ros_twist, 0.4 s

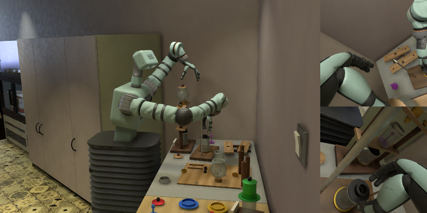R 489 -3 173, -3 -3 -100, -64 77 0, 42, tips 13 12 104, 18 67 105, 3 67 105. L 378 118 452, -11 -2 -99, -96 -24 11, 81, tips 13 10 103, 18 -89 104, 3 -90 105. Base. Camera 602 -1947 697, -19 96 -20, 98 19 -3

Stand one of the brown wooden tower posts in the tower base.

right_twist: {linear: {x: 0.047, y: -0.080, z: 0.017}, angular: {x: -0.06, y: 0.10, z: -0.60}}
right_gripper: {position: 0.042}
right_thumb: {thumb_x: 0.000, thumb_y: 0.000, thumb_z: 0.000}
right_index: {index_x: 0.000, index_y: 0.000, index_z: 0.000}
right_middle: {middle_x: 0.000, middle_y: 0.000, middle_z: 0.000}
left_twist: {linear: {x: 0.000, y: -0.001, z: 0.000}, angular: {x: 0.00, y: 0.00, z: 0.00}}
left_gripper: {position: 0.081}
left_thumb: {thumb_x: 0.000, thumb_y: 0.000, thumb_z: 0.000}
left_index: {index_x: 0.000, index_y: 0.000, index_z: 0.000}
left_middle: {middle_x: 0.000, middle_y: 0.000, middle_z: 0.000}
cmd_vel: {linear: {x: 0.000, y: 0.000}, angular: {z: 0.000}}
